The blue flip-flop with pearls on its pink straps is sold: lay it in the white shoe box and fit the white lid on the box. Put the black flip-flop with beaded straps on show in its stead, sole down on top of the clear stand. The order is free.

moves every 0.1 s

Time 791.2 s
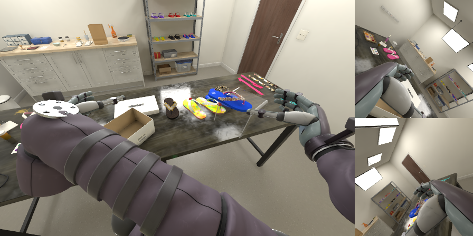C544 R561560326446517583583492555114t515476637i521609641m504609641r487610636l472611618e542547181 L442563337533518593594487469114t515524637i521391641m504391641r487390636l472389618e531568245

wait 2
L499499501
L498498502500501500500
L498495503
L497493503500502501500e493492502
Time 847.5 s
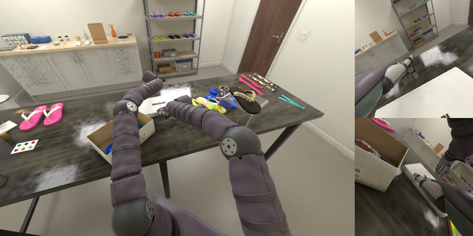C544 R485659402498600503438496578032t561618583i527660610m504671616r482661611l459633601e540576300 L459655475516598508530503405000t561382583i533408639m507398643r488401636l472392620e446592352

hold
hold
hold
R501510498 L494507498
R502522497 L488516498
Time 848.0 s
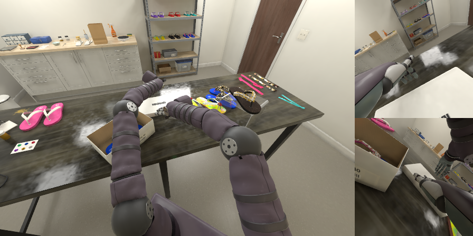C544 R485659402498600503438496578032t561618583i527660610m504671616r482661611l459633601e540576300 L458656475516598509530503405000t561382583i533408639m507398643r488401636l472392620e446592352

R503531496 L483523497
R503532497 L483525497
R501528500 L487523494
R500523502 L492519492
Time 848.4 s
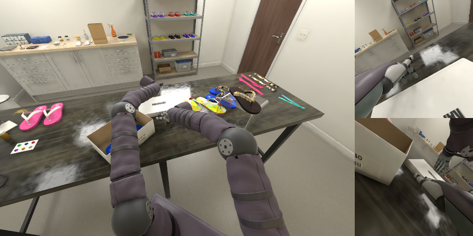C544 R485668401498600503438496578032t561618583i527660610m504671616r482661611l459633601e539579302 L453663475516598508531503405000t561382583i533408639m507398643r488401636l472392620e443594352

R500515502 L497512493
hold
hold
hold
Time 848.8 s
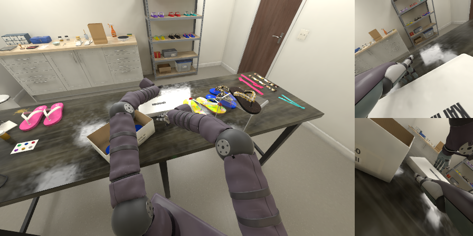C544 R485672402498600503438496578032t561618583i527660610m504671616r482661611l459633601e539582303 L452666473516598509531503405000t561382583i533408639m507398643r488401636l472392620e442594351

hold
R500499499
hold
R500499501 L501499496
R499499503 L503499492
R499499506 L504498488
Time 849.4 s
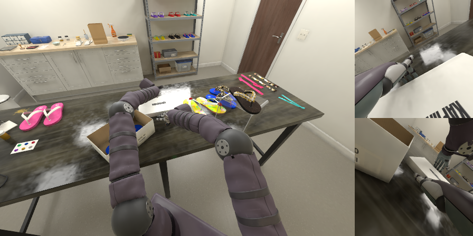C544 R485672403498600503438496578032t561618583i527660610m504671616r482661611l459633601e539582304 L453666472516598508531503405000t561382583i533408639m507398643r488401636l472392620e442593351

R498499507 L504498486
R498499507 L504498486e493489493
R498499507 L503499487
L503499489500501500500
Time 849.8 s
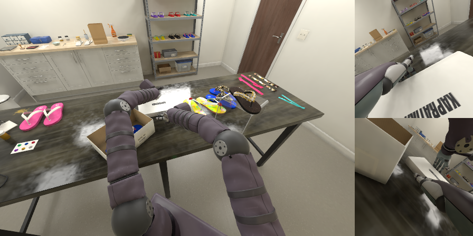C544 R484672406498600503438496578031t561618583i527660610m505669618r482660612l459633601e538585305 L454666469515598509531504405000t561382583i533402638m507398643r488401636l472392620e440589348

R499499503
R500497501m498502497 L503498494i501507500r499503500
R500495501r499502498 L503495496i502509500r499507500
R500491500m497504495 L503491497i503510500m502501501r499510499
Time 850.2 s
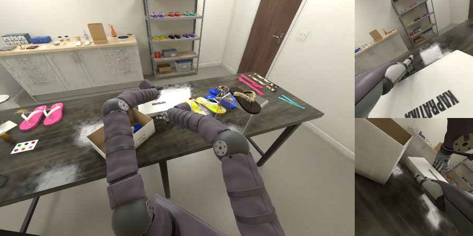C544 R484672406497600504438496578030t561618583i527660610m506667620r483659614l459633601e538586305 L454666468515598509530504405000t561382583i535400638m507397643r487399636l472392620e439587348

R500486500 L503487497r499512499
R499481500m496507493r498505495 L503484497i503509499r499512500
R499478501m496508492r498506493 L503481496i503508499r499512501
R499480501m496508491r498505494 L504483496i503508499r500511502
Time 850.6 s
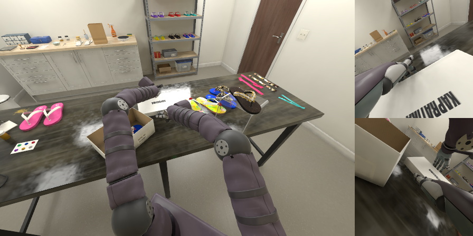C544 R484668406498600503438497578030t561618583i527660610m506667621r482658614l459633601e538584304 L453661468515598509530504405000t561382583i538402636m509398644r487403636l472392620e439586347

R499484501500501500500m496506492 L504488496i503509500
Rm495508490r498506492 Li502509499r500509502
Rm496509488r498507491 Li502509499r500508501
Rm496510487 Li502509499r500506500
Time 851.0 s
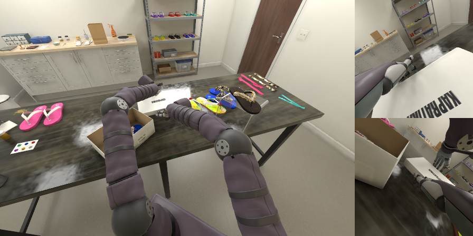C544 R484666406498600502438497579030t561618583i527660610m505666622r482658613l459633601e538583304 L453658468515598509530504405000t561382583i541403636m509398644r488403637l472392620e439585346

Rm496510487r498508491 Li502510499r500505499
Rm496510486 Li502510499r499504498
Rm496510486r499508491 Li502510499r498504498
Rm496509486 Li502511499r497505498
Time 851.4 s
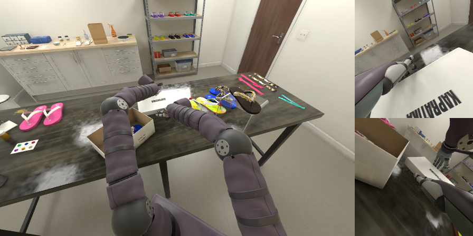C544 R484666406498600502438497579031t561618583i527660610m504669619r482661612l459633600e538583304 L453658469515598509531504405000t562382583i544401634m509398644r488400635l472392620e439585346

Rm496509485 Li502511499r496507500
Rm496509485r499507490 Li502511499r497509501
Rm496510483r498507490 Lm501500501r498511503
Rm496508486r498507491 Li502511499r500510504
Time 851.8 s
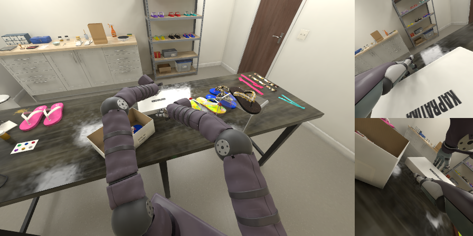C544 R484666405498600502438497578032t561618583i527660610m504671613r482662610l459633600e538583304 L453658469515598509531504405000t562382583i546401633m510398644r486400636l472392620e439585346

Rm496508487 Li502511499m501501501r501510504
Rm496507490 Li502511499r502512502
Rr497507490 Lr502514500
Rm496508492r497506491 Li501510499m501501501r501511499
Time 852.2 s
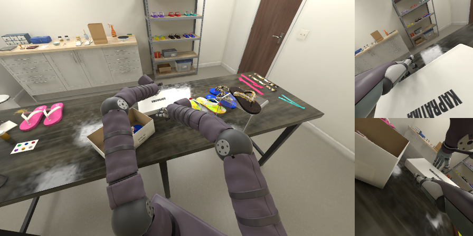C544 R484666405498600503438497578032t561618583i527660610m504671611r483662611l459633600e539583304 L453658469515598509531504405000t563383583i548402632m511398645r489400638l472392620e439585346

R499489502m496508493r497507490 L505496495m502501501r500509499
R499481503499500501500m496507493r497506491 L505488495499501500500m502501501r498508499
R500469503498500501500m496507493r496506492 L505477495498500501500m502501501r496508499
R501460503497500502500r496506490 L505468495497500502500i500509499m502502501r495509499
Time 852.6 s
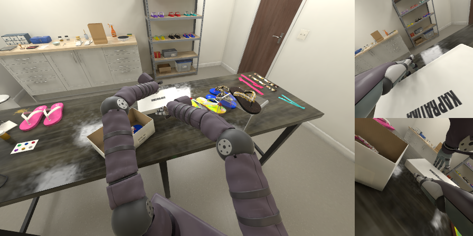C544 R484661405497600501437497578032t561618583i527660610m504670615r483661612l459633600e539582304 L453654469515599508531503405000t563383583i548402631m513398646r488399636l472392620e440584346

R501450503496501502500m496507493r496506491 L505460495496500502500m502502502r495511499
R501443502496501502500m496505494r496507489 L504454494495500502500m502502502r496514500
R501437502496500502500m496506493 L504449494495500502500i501509499r499516500
R502435501496500503500m496507492r495508488 L504447493495500503500m502502501r501517500
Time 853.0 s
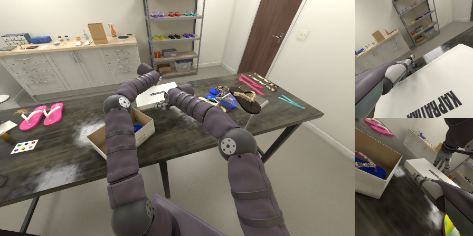C544 R484648405496600498437499577031t561618583i527660610m504668618r482659614l459633600e540580303 L453642468513599505532501405000t563383583i547403631m515399648r485400635l472392620e443582346

R501444493496498503500m496507492r496508487 L500454483495498503500r503516500e506488495
R500458482497495503500m496508491r496508486 L494465469496495502500m503501501r504516500e491472481
R498474472498492502500m496509489r496510484 L487478455498492502500i500509499m503501501r505515501e479457466
R497486465500490502500m497510488r496509485 L482487446499490502500m503502501
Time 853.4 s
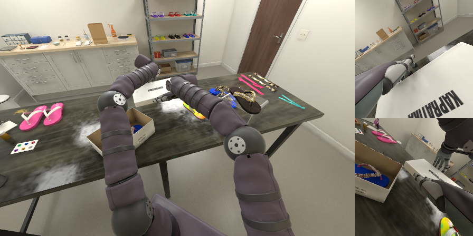C544 R485634401493600494433500574030t561618583i527660610m503667619r482659612l459633600e543576301 L450630462510599502537498407000t564383583i549403630m519399649r489401636l472392620e442576342

R496495462500490502500m497511486r496511484 L480494441500490502500m502502501
R496499462500490502500m498511486r496512482 L479499440500489502500m502502501r499517500
R495500463500490502500m498511486r496509489 L479501439500489501500i499508499m502502501r497516500
R494500463501489502500 L480501438499489501500m502502501r496516500
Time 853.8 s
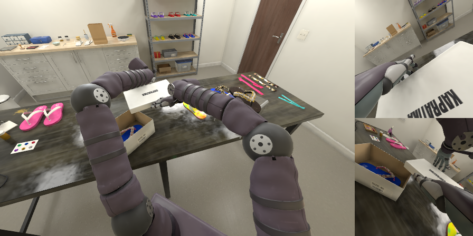C544 R484634389492599493425498566032t561618583i527660610m504671616r482662606l459633600e551567296 L442629447507600504548500412000t564383582i549403629m522399650r488401636l472392620e437560327

R493500464501489502500r496507493 L480501438499489501500r497516500
R492500464501489502500m498510486 L481500438500490501500m501502501r498515500
R491500465500489502500r497506493 L481500439500490501500i500509499r500515500
R490500465500489502500m498511485r497506493 L481500439500490501500m500502501r501514499
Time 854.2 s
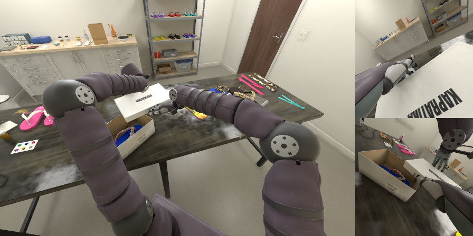C544 R483635378491599494418496556032t561618583i527660610m504671617r481663608l459633600e557562291 L434629429505600505558502419000t564383583i548402629m523399651r486401636l472392620e437550313

R489501465500488502500m498510486r497505494 L482500440500489501500m500502501r503513499
R489500466500488502500m498511485 L483500440500490502500i500509499m500502501r503513499
R488501466500488502500m498510486r497503496 L483499440500490502500m500502501r503514499
R488500468500489502500r496506492 L482499441500490501500m500502501
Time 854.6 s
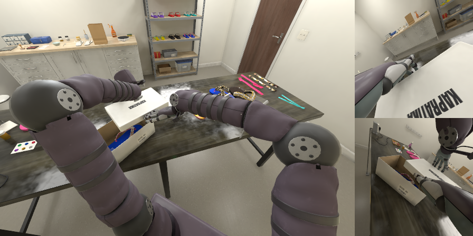C544 R481636366489599494411493544032t561618583i527660610m504671616r482663608l459633600e562560288 L425629410502600507569504427000t564383583i548402628m524399652r488401635l472392620e439543299

R487501469500489502500m498511485 L483500443500490501500i500509499r502516500
R487500471500490502500r497506493 L485500446500490501500m500502501r501516501
R487500473500490501500m498511484r497505494 L487500450500491501500r500515501
R487499475500491501500m498509488r497503496 L489500454500493501500m500502501r499515501e515490466
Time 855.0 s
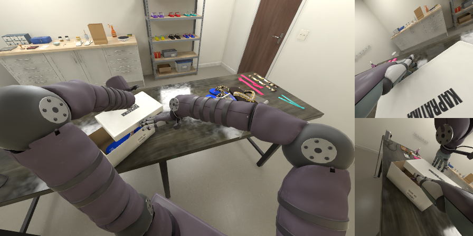C544 R479637357488599493406491534033t561618583i527660610m504672615r482664608l459633600e566559287 L418628395499600507577505436000t564383583i549402628m524399653r488400636l472392620e442538287

R488500478499492501500r497504494 L490500458500494501500i499509499r498516501
R488499480499493501500m498509487r497504495 L492500462500494501500m500501501
R489500483499494501500m498510485r497503495 L494500468501495501500m500501501r499516500
R490499486500495501500r497503496 L496501472501496500500i500508499
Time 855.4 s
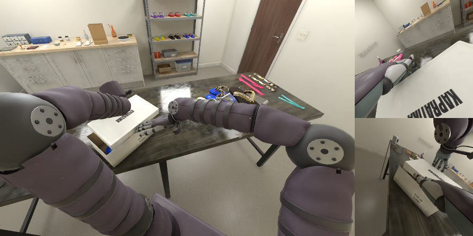C544 R476638351487599492404490527032t561618583i527660610m504670617r482661610l459633600e568559286 L414628384498600508581506442000t564383583i548403627m524400654r486402636l472392620e446536278

R491499490500496500500m498510486 L499501480500498500500r501515499
L502501487500499500500i500508499r502514499
Lr503513499
Lr503513500
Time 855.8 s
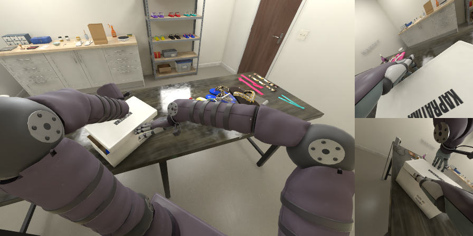C544 R476638349487599492404490525032t561618583i527660610m504670617r482661611l459633600e568559286 L412629380497600508582507444000t564383583i548403627m524400654r488402635l472392620e448536275

L506500497i500508499r503513500
Lm500501501r502513501
Li499508499r500513501
Lr499513501
R494497498499500501500 L506499498499502500500i499508499r498513501
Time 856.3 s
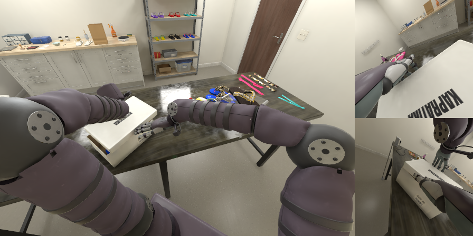C544 R476638349487599492404490524032t561618583i527660610m504670617r482661611l459633600e568559286 L412629380497600507583507444000t564383583i548403627m524400655r488402636l472392620e448535275

R492496497497501502500 L505498498497502502500
R490496495495501503500 L504498498496502503500i500508499m500501501r499514500
R489496495494501504500 L503498498495503504500
R490500495495501504500 L503501498495503503500i500508498m500502501r501513499
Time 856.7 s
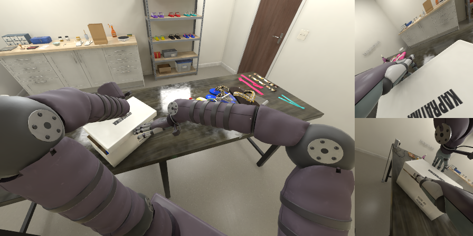C544 R474638348485598488404488526031t561618583i527660610m504670617r482661611l459633600e569560287 L411628380494600504582507443000t564383583i548403626m524399656r486402636l472392620e447536276

R491504496496501503500 L504505498r502512499
R492508497497501502500 L505511498497502501500m500502501r503511499
R493512498m498511487 L505515498i500508499
R492513499m498510488 L504516497r502510500
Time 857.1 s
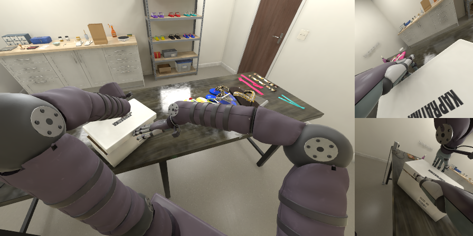C544 R473641347482597485405487527031t561618583i527660610m504670617r482661611l459633600e569562289 L411630380492600500581506442000t564383583i548404625m525396656r488402635l472392620e446536278

R490512500 L501515497m499504501r501510501
R486507499 L497512496i499507499m499503501r500510501
R482503498m498509488r496505493 L492508495r499510501
R480499498 L490505495r499510501
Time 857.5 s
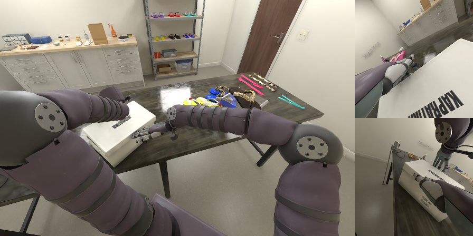C544 R471645346482597484405487527031t561618583i527660610m504669619r482660612l459633600e568563291 L409634379492600500581506442000t564383583i548404625m525394655r488402636l472392620e445536280

R480497499500501499500 L489504495500501499500i499507498m500504501r499510501
R483495499500501497500m497511486r496506492 L492507496500501497500r499509500
R487494500499500495500 L496510497500501495500m500503501r500508500
R491493501499500494500m497511485 L499512498500501493500r501507499
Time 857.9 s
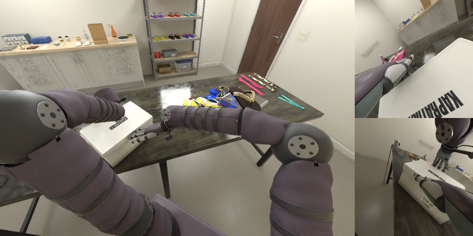C544 R467645345484597483404489527031t561618583i527660610m504668620r482660612l459633600e563562291 L404636379495600499581504442000t564383583i547405624m525393655r487403636l472392620e445537281

R493493501499500493500m498512484r496507492 L501513498499501493500i499507499r502506499
R493492501499501493500m498512483 L502514498499501493500r502506499
R493492501500501493500m498512483r496506493 L502513498499501493500r502505499
Rm497512482r496506492 L503510498r502505500
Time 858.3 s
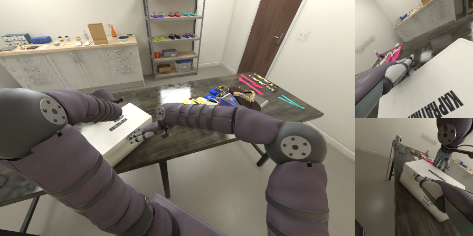C544 R466644345492598482404497527031t561618583i527660610m504670618r482661612l459633600e559561290 L403640379502600498582497442000t564383583i547405624m525392655r488402635l472392620e443537283

R494494501500500497500m497512482r496506491 Lr501505501
L506503497i499508498r500505502
Rm497513481 Lm499505501r499505502
Rr496505494
